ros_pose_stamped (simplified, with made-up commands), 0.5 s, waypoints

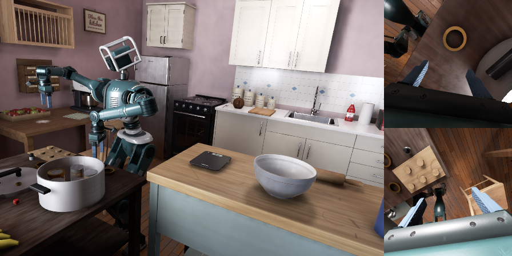R 398 -299 287, -1 0 -100, 0 -100 0, 100. L 327 237 108, 0 -1 -100, 76 65 0, 84. Base. Camera 923 1426 633, -72 -64 -27, -68 73 8
right_pose: {position: {x: 0.3981, y: -0.2990, z: 0.2868}, orientation: {x: 1.000, y: 0.000, z: -0.006, w: 0.001}}
right_gripper: {position: 0.0997}
left_pose: {position: {x: 0.3272, y: 0.2374, z: 0.1078}, orientation: {x: 0.418, y: 0.908, z: -0.003, w: 0.000}}
left_gripper: {position: 0.0840}
base: {forward: 0.0000, left: 0.0000, turn_left: 0.000}

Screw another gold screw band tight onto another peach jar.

right_pose: {position: {x: 0.3981, y: -0.2991, z: 0.2865}, orientation: {x: 1.000, y: 0.000, z: -0.006, w: 0.001}}
left_pose: {position: {x: 0.3008, y: 0.2779, z: 0.0768}, orientation: {x: 0.235, y: 0.972, z: -0.001, w: -0.002}}
base: {forward: 0.0001, left: -0.0001, turn_left: 0.000}
